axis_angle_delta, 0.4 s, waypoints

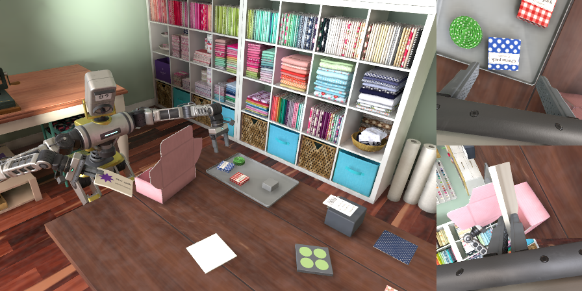R 423 -237 206, 51 73 -46, -26 -37 -89, 6. L 551 388 130, 27 -2 -96, 10 -99 5, 88. Base. Camera 1514 -717 962, -58 65 -49, 74 67 2

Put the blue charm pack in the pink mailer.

right position: 0.0 0.0 0.0; rotation: 0.78 -0.25 0.57 0.1; gripper: 0.0
left position: 2.1 0.7 -3.6; rotation: 0.12 0.68 0.72 11.3
base: 0.0 0.0 0.0
